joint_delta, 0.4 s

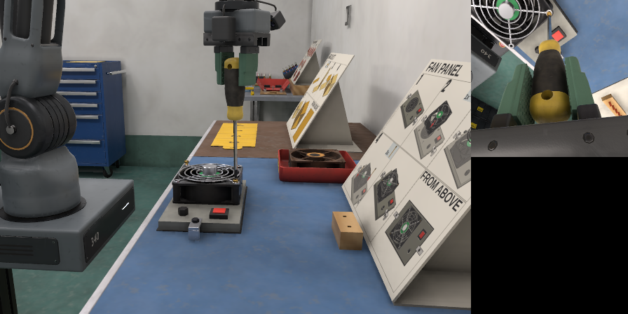R joints 7 2 99 0 79 -70, 443 -49 237, 0 0 -100, 89 -46 0, 31. Torso joints 398. Base. Camera 503 -768 288, -8 97 -25, 100 9 1

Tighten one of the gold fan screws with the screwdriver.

R500500501500499375490 B500500500
